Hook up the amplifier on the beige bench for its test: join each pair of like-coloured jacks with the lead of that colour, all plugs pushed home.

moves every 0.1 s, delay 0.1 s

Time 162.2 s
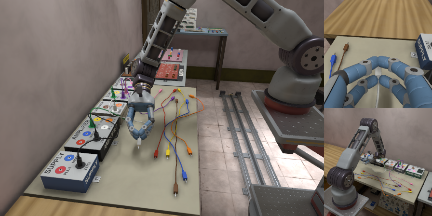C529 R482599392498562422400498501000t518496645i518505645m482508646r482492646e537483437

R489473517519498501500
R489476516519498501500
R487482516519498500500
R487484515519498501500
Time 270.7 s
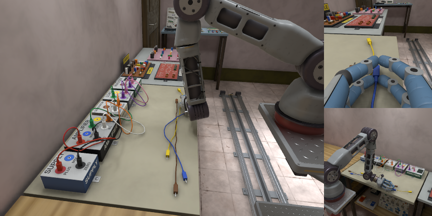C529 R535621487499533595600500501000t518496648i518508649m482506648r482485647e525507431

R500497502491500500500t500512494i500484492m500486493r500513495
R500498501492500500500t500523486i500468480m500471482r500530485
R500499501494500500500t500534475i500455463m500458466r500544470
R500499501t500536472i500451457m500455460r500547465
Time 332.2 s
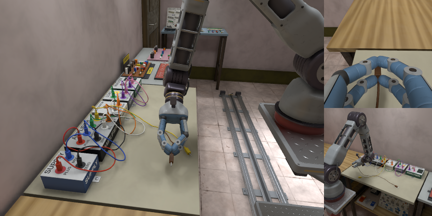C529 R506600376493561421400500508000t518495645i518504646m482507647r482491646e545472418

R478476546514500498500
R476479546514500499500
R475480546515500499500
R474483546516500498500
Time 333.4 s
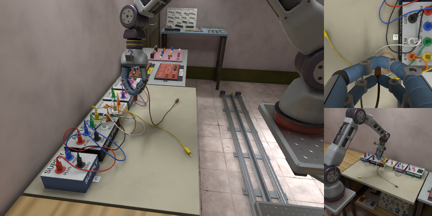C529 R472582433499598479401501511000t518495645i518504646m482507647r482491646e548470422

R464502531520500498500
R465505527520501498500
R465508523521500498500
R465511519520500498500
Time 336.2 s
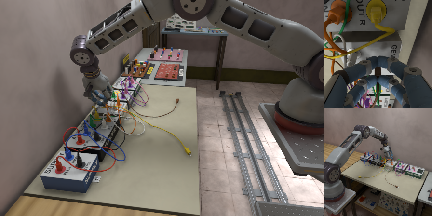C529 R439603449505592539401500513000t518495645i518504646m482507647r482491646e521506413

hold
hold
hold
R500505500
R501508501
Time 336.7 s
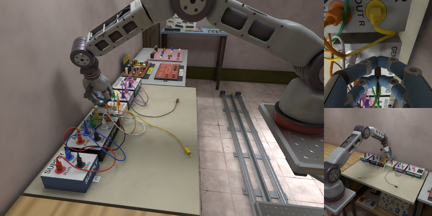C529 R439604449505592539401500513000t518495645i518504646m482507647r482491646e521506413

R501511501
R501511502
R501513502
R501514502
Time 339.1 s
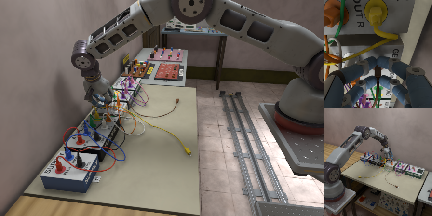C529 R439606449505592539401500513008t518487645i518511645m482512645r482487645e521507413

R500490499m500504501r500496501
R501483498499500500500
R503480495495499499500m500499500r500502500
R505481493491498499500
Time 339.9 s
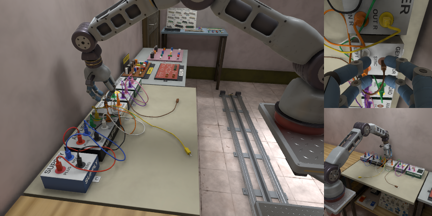C529 R444594444506598519400505507020t518482646i518518646m482519646r482482647e527495417

R522489484481496498500t500504500i500496500m500495500r500504500
R525491483481496498500t500508498i500487496m500488496r500513496
R527493482481496497500t500500501i500499500m500499500r500501500
R529495481481495497500t500499500i500499500m500499500r500501500
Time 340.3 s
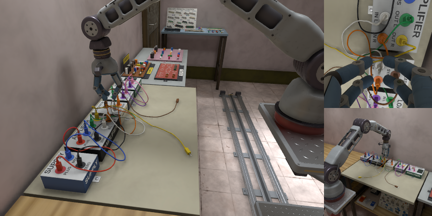C529 R454590436509599494400509500008t518487645i518511645m482512645r482489645e532488420

R531496482480495498500t500510496i500486494m500486494r500514494
R534498481480496498500t500501500i500501501m500501501r500498501
R535500480481496497500t500504499i500494498m500494498r500506498
R536501479481496497500t500495502i500509503m500507503r500492503
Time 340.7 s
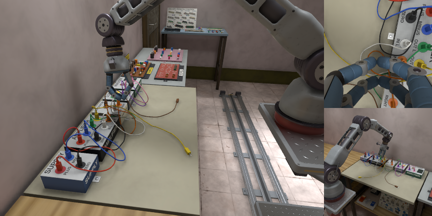C529 R467589428513594468401510491001t518490645i518507644m482508644r482492645e538482424

R538502479481495497500i500506502
R540504480481496497500r500494502
R541506479481496497500
R542508479481496497500
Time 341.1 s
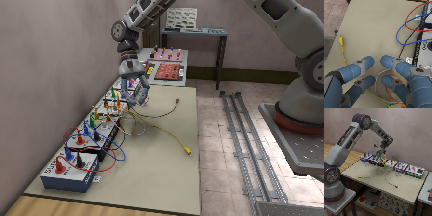C529 R483590418519582446402511482011t518487646i518513646m482513646r482487646e541479428

R543509478481495497500
R544512478482495497500
R544515478482495497500
R544518479481496498500
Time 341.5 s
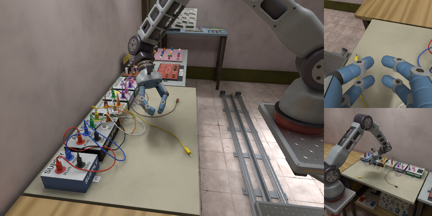C529 R501593409526565428404508473011t518486646i518514646m482514646r482486647e541481431

R541522480481496498500
R539524482482496497500
R531526485484496497500
R524526490487496498500
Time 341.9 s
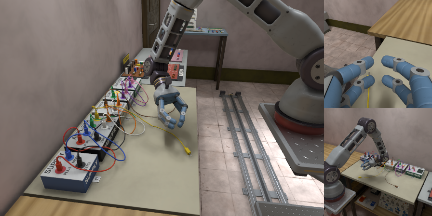C529 R517602400532544416406503466011t518486646i518514646m482514646r482486647e535492436

R514525494490497499500
R508521497493498499500
R503513499496499499500
hold
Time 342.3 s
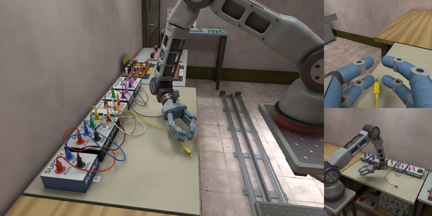C529 R523611398536531412407500462011t518486646i518514646m482514646r482486647e530503439

hold
hold
R499505503
R498510506
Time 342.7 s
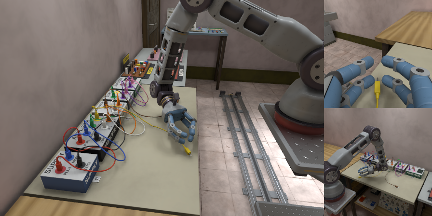C529 R523612398536531412407500462011t518486646i518514646m482514646r482486647e530503440

R498514507
R499516505
R500516503
R500514501
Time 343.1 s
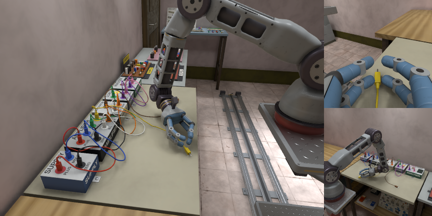C529 R522618400536531412407500462011t518486646i518514646m482514646r482486647e528509442

R500511500
R500508500
R500504500
hold
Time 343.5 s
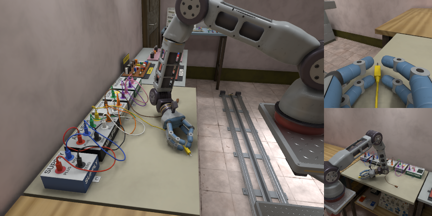C529 R522621400536531412407500462011t518486646i518514646m482514646r482486647e527512442

hold
Rt500502500i500497500m500497500r500503500
Rt500504500i500495500m500496500r500505500
Rt500504501m500496500
Rt500504501i500495500m500495500r500506500
Rt500504500i500495500m500495500r500506500
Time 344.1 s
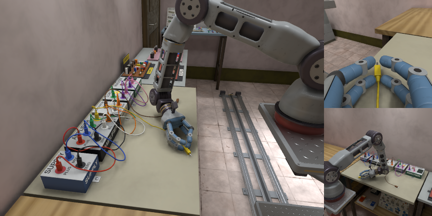C529 R522621400536531412407500462003t518490647i518509646m482511647r482489647e527512442

Rt500505500i500495500m500494500r500501500
Rt500508496i500489495m500487494r500513494
Rt500521489i500472483m500469482r500531481
Rt501531479i500458467m500456466r500546465
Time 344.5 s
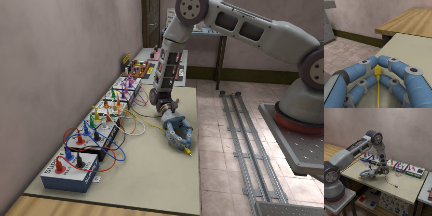C529 R522621401536531412407500462000t518494646i518506646m482508647r482491647e527512442

Rt501533476i500456462m500454461r500548460
R500499500502500501500m500454461
R501497499506500503500
R501496498508499504500t500531477
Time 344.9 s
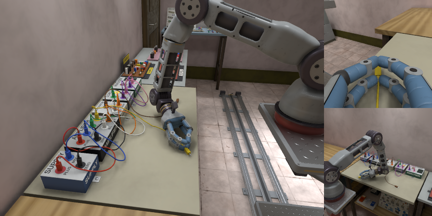C529 R522621400536533413407500462000t519496645i518505646m482508647r482492647e528510442

R501497498508499504500
R500499499506500502500
R500500500504500501500
R500499500503500501500
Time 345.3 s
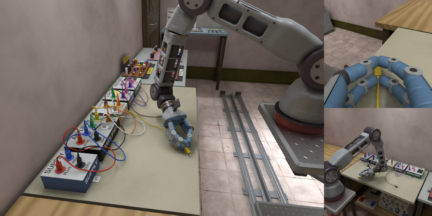C529 R523620400535543416408500462000t519496645i518505646m482508647r482492647e529504439

R500496499503500501500
R501491500502500501500
R503488501
R504482506501499501500
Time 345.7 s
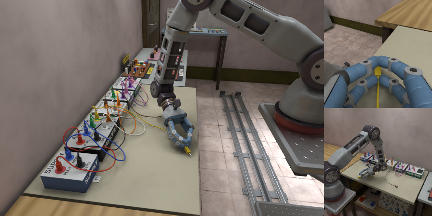C529 R523618400534546418408500462000t519496645i518505646m482508647r482492647e531500438

R503475510503498503500
R500469518504497506500
R496465527506495508500
R491466535508493510500
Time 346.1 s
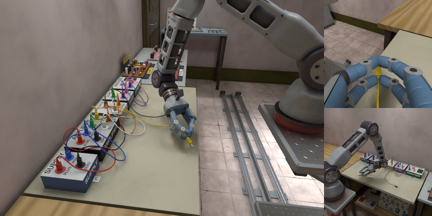C529 R524608405534552421409496459000t519496645i518505646m482508647r482492647e539487438

R486467539509491511500
R482471542509491512500
R479474543509491512500
R476477544510491513500
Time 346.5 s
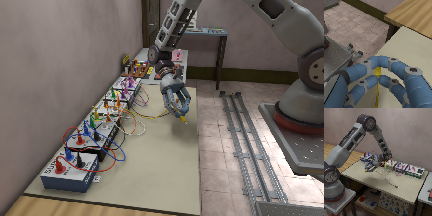C529 R518595422533566432416488448000t519496645i518505646m482508647r482492647e547477438

R474480544510491513500
R473482544510491513500
R471485543510491513500
R470487542511491513500
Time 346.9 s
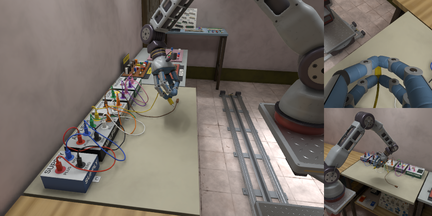C529 R507587441527580447426482435000t519496645i518505646m482508647r482492647e551474439

R470489541511491514500
R469491539511491514500
R469492537510490514500
R468495535511490514500
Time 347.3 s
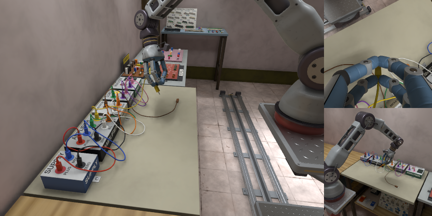C529 R494583458516591462439479424000t519496645i518505646m482508647r482492647e551475441

R469497534511491514500
R468498532511491513500
R468499531510491514500
R468501528511491514500
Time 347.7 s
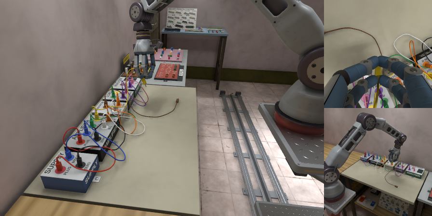C529 R480582472503597477454481413000t519496645i518505646m482508647r482492647e550477442

R468503527511491514500
R467505524511491514500
R468506522510491514500
R468508519510491514500
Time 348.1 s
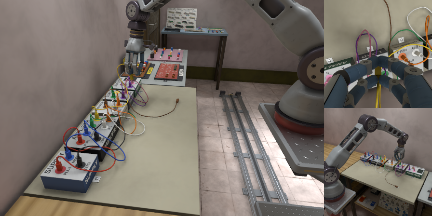C529 R467583483486599491469487406000t519496645i518505646m482508647r482492647e547480444

R469511517511491514500
R472512513510492513500
R475513510509493511500
R479514507506495509500
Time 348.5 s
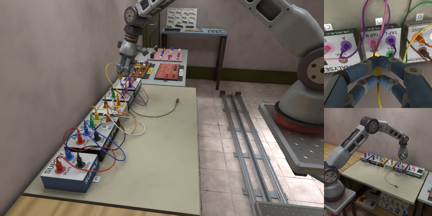C529 R454587490468595502483496402000t519496645i518505646m482508647r482492647e545484445

R484513504504497506500
R490510502502498503500
R495505500
hold
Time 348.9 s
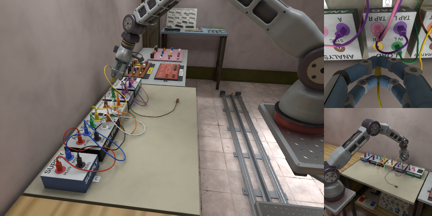C529 R448592492462592505488500401000t519496645i518505646m482508647r482492647e542488446

hold
hold
hold
hold
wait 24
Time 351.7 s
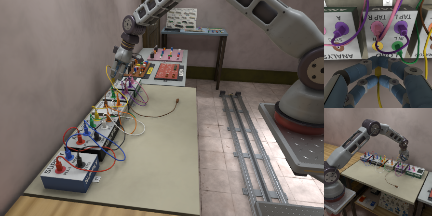C529 R448592491462592505488500401000t519496645i518505646m482508647r482492647e542488446

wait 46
R502502500500500498500
R503505500500500496500
R505510499500500495500
R505514499500500496500
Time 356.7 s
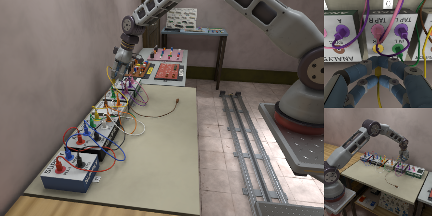C529 R449594491466594505488501401000t519496645i518505646m482508647r482492647e541489446

R504515499500501497500
R503514499
R502511499
R501509500
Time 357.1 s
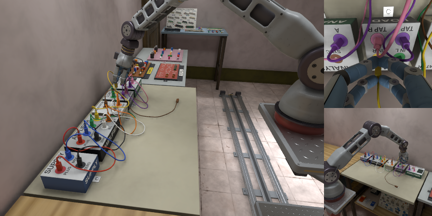C529 R451600491468595505487501401000t519496645i518505646m482508647r482492647e540492446

R500507500
R500506500
R500507500
R500508500
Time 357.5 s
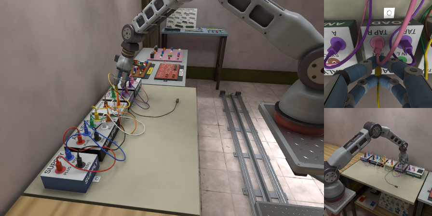C529 R451603491468595505487501401000t519496645i518505646m482508647r482492647e539493447

hold
hold
hold
R500506500
R500509500
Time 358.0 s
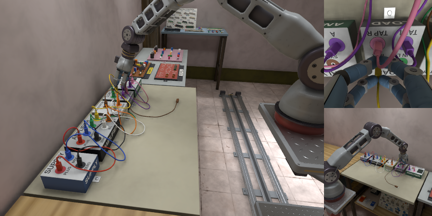C529 R450603491468595505487501401000t519496645i518505646m482508647r482492647e539494447

R501511499
R501512499i500456463
R501514499
R501516499
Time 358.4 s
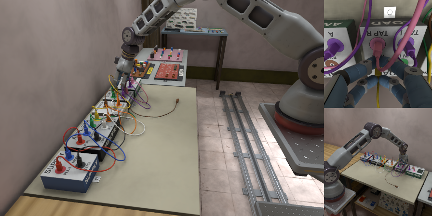C529 R450605491467594505487501401000t519496645i518505646m482508646r482492647e539494447

R502515499
R502515499
R502514500
R503514500
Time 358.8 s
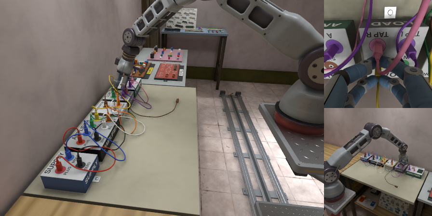C529 R450605491466594505487501401000t519496645i518505646m482508646r482492647e539494447

R503514499
hold
R501513499
R500512499
R500508500
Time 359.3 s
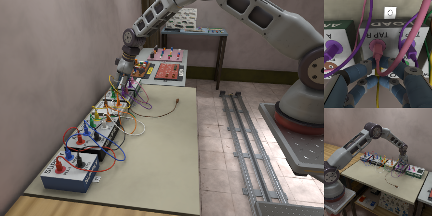C529 R450606491467594505487501401000t519496645i518505645m482508646r482492647e538495447

R501505500
R501504500
hold
hold
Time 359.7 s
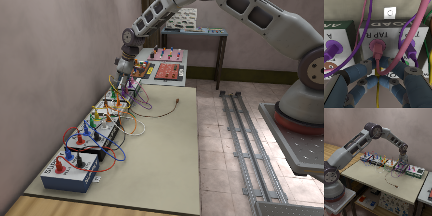C529 R450606491468595505487501401000t519496645i518505646m482508647r482492647e538495447

R501503500t500528480i500460468m500457467r500544466
R501501500t500513491i500478485m500475484r500526484
Rt500493499i500503498m500500497r500500497
R501500500t500486501i500513501m500510500r500490500
R501499500t500488502i500515502m500511500r500489500
R501496500i500516503m500511501r500489501
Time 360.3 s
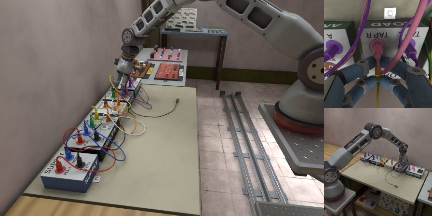C529 R450605491468595505487501401006t519487645i518509644m482512646r482488646e538495447

R501490499i500513502m500504501r500496501
R503484499500499500500
R505481500502497497500m500499500r500501500
R507483500505494494500
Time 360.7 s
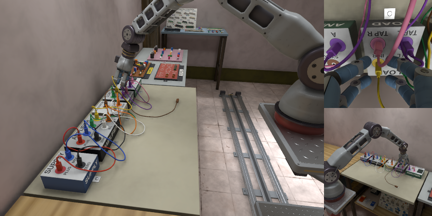C529 R451601491468595505488501401023t519482647i518522647m482519647r482481647e540491446

R509484499508491491500i500502501m500499500
R512486500509490489500i500498500
R514487501510489488500i500495500
R515489501510489488500t500502500i500497499m500498500r500502500
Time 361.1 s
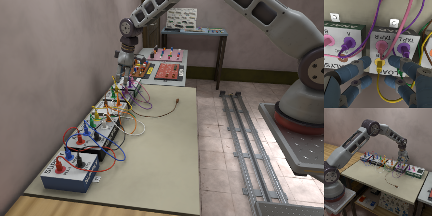C529 R456595491480597512501513401025t519482647i518524647m482518647r482482647e541488443

R517490500511488488500t500504500i500495499m500496500r500504500
R518492500511489488500i500494499r500504500
R519492499510489488500i500495500
R519495499510489487500i500495500
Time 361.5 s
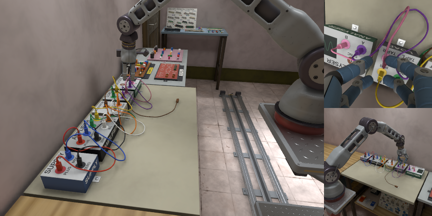C529 R463591492493597525520526405016t519486647i518518646m482515647r482485647e541484438

R520495500510488487500
R521497500511488488500
R522498499510488488500
R522499498510489488500
